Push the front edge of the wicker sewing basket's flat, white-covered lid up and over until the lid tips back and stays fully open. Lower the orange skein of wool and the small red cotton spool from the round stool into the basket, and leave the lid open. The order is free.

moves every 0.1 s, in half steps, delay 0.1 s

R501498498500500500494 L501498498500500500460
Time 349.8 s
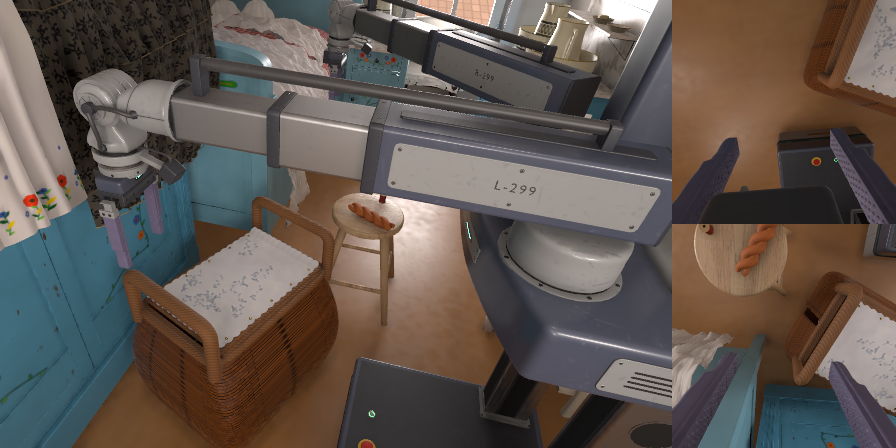C536 R512617574500600500478500402080e525555552 L433617386500600500522500598080e457555381

R504498498500508503500 L503498505499500502460
R511498499499522507500 L505498515499498502460
R521496500500538513500 L509498526497498503500
R528496501497548516500 L512498535498498506460
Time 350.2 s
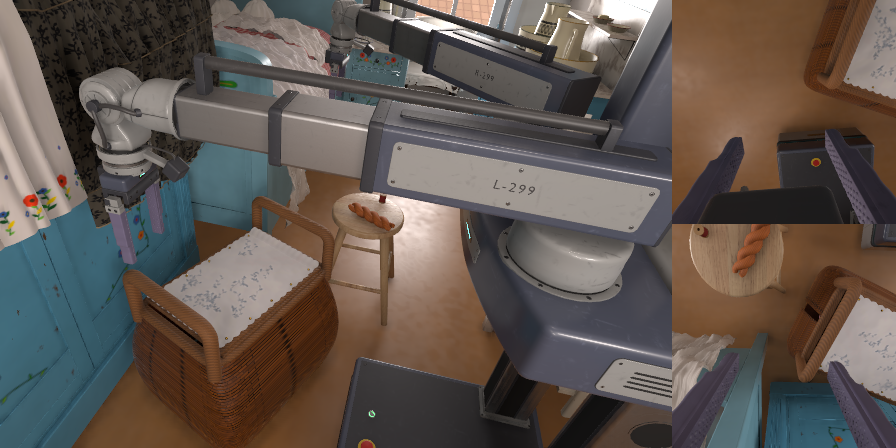C536 R513617574497600500469499405074e527555552 L433617388499600499521501598067e458555382

R531494501496556520500 L517498541496498507460
R533492502494562522500 L520498544496496507460
R531490501492564522500 L519498545496496507460
R531488501492564522500 L520496544496496507465
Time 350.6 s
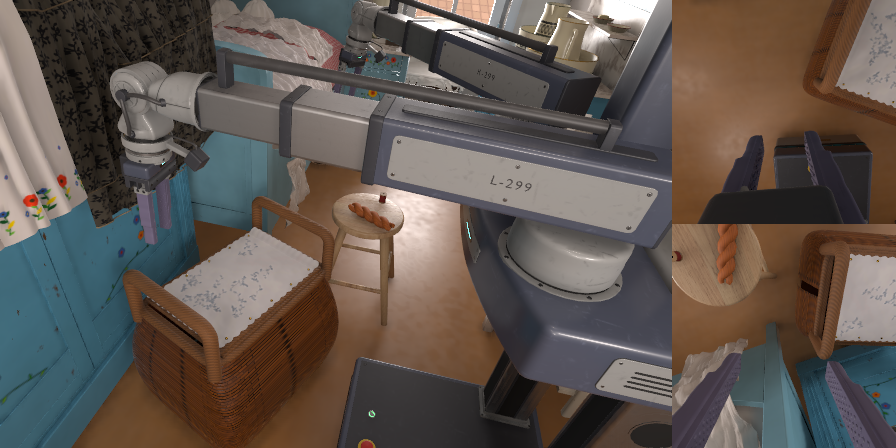C536 R519617574484599501436490424074e539555551 L437617396495600496519505598031e463555390

R531486501490564523500 L520496544498496509500
R533484499489562522500 L522496545498498509500
R531484501488562524500 L523496544498498509500
R533482502485562524500 L523496544498496509500
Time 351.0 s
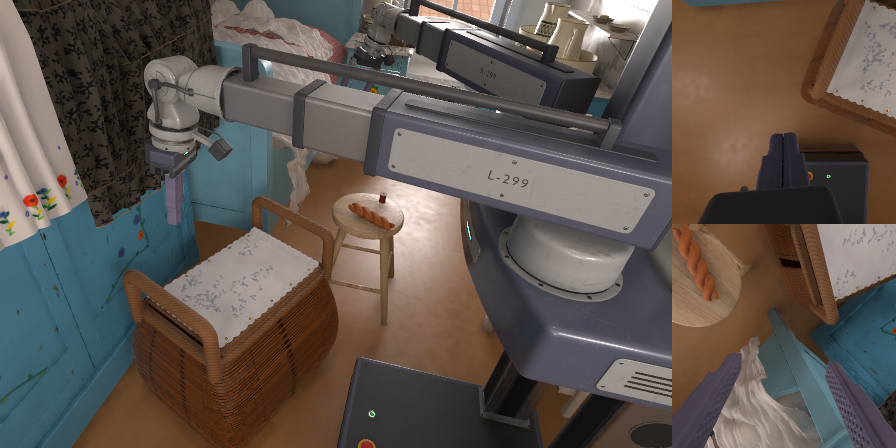C536 R525615574471596503414476454074e552555549 L440617404490599494516507598000e470555398

R531480501485562524500 L523496544499496510500
R531480501485560524500 L525496545499498510500
R531478501483560525500 L526496543499498510500
R533476502482560527500 L527496542501498508500
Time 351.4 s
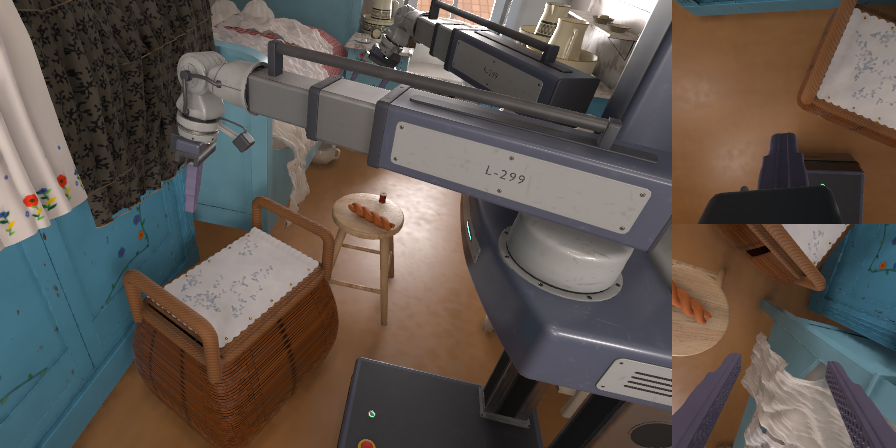C536 R532611575457590509410456501074e564555545 L446616415483598492514510599000e477555407

R533476502479560527500 L529496543502496510500
R533474502479560527500 L529494543502498510500
R534472503479558527500 L529494543502498510500
R536470502478556529500 L529494543502498510500
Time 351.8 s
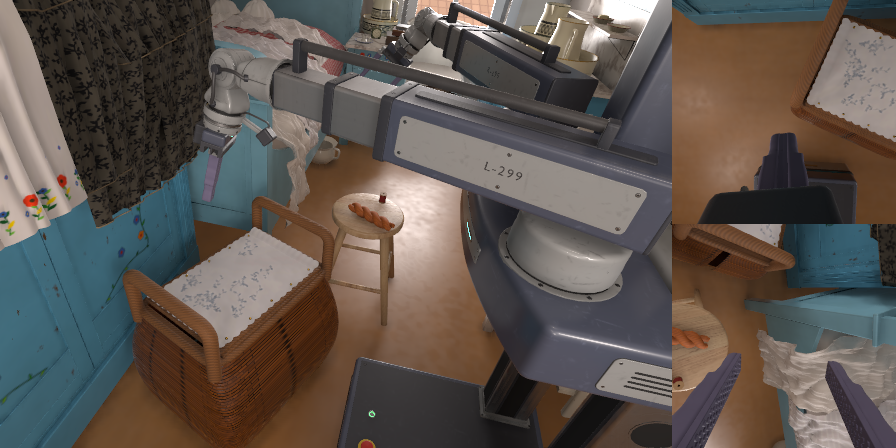C536 R538607576447583516425445538074e576555541 L450616422477597492511510599000e486555413

R536470502477556530500 L530492542502498510500
R536468502475556532500 L531492540502498510500
R536468502477554533500 L531492540504498511500
R537468500477554533500 L533492542504498511500
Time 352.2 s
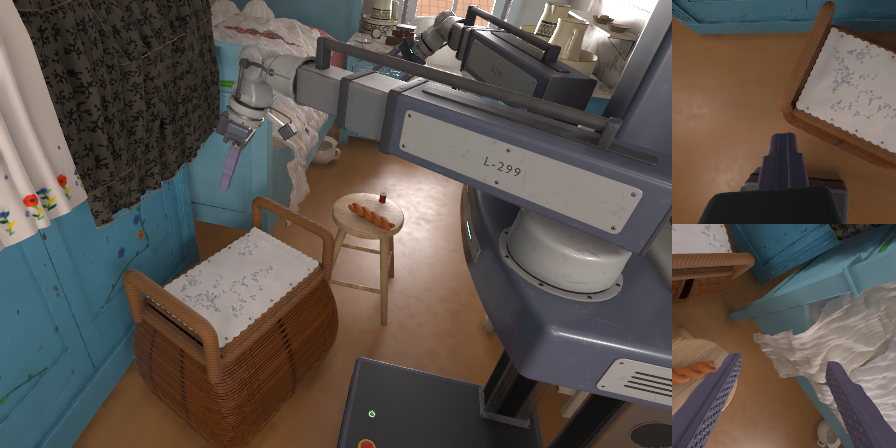C536 R546601576438574527464443573074e586555535 L457614432470595493509510599000e494555420

R538466499476554534500 L534492540505498510500
R540466500474552536500 L534492540505500510500
R541464498474550539500 L535492539505500510500
R543464500474550539500 L537492537505500510500
